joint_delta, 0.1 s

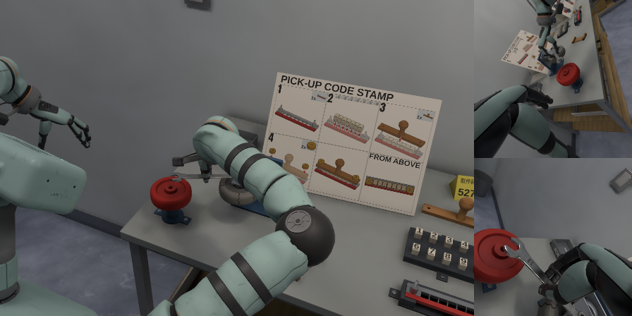R joints 125 67 -89 102 109 -63 52, 599 -98 992, 3 3 -100, 85 53 4, 9, tips 13 29 104, 18 51 105, 4 50 106. L joints -13 130 54 107 152 -66 10, 480 201 1056, -1 0 -100, -64 76 0, 81, tips 13 10 103, 18 -89 104, 3 -90 105. Torso joints 122. Base. Camera -156 -493 1682, 74 31 -60, 41 -91 3

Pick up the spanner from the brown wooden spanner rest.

R500496498497494498501491t501509497i500495498m500497499 Lt500500500i500500500 B500500500
